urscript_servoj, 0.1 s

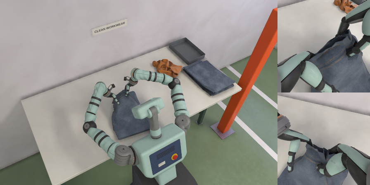R joints 119 54 -63 88 139 -105 124, 566 -26 161, -44 53 -73, 79 -16 -59, 19, tips 15 31 103, 17 72 108, 3 52 107. L joints 101 43 -43 74 149 -122 97, 564 36 114, -75 -33 -57, -66 37 66, 81, tips 13 10 103, 17 -82 106, 3 -90 105. Torso joints 83. Base. Camera -496 550 1554, 56 -36 -75, -52 -86 3
servoj([2.0719, 0.9491, -1.1065, 1.5426, 2.4272, -1.8272, 2.1617]) # right
rq_move(196) # right
set_thumb([0.015, 0.031, 0.103]) # right
set_index([0.017, 0.072, 0.108]) # right
set_middle([0.003, 0.052, 0.107]) # right
servoj([1.7544, 0.7517, -0.7550, 1.2949, 2.5978, -2.1249, 1.6907]) # left
rq_move(0) # left
set_thumb([0.013, 0.010, 0.103]) # left
set_index([0.017, -0.082, 0.106]) # left
set_middle([0.003, -0.090, 0.105]) # left
set_torso([0.083])
set_base([0.000, 0.000, 0.0000])

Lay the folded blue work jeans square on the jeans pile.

servoj([2.0708, 0.9484, -1.1068, 1.5393, 2.4287, -1.8282, 2.1600]) # right
rq_move(242) # right
set_thumb([0.014, 0.040, 0.099]) # right
set_index([0.018, 0.074, 0.108]) # right
set_middle([0.004, 0.040, 0.102]) # right
servoj([1.7627, 0.7699, -0.7445, 1.3199, 2.5796, -2.1348, 1.7460]) # left
set_thumb([0.012, 0.011, 0.103]) # left
set_index([0.018, -0.081, 0.106]) # left
set_middle([0.003, -0.090, 0.106]) # left
set_base([0.000, 0.000, -0.0001])
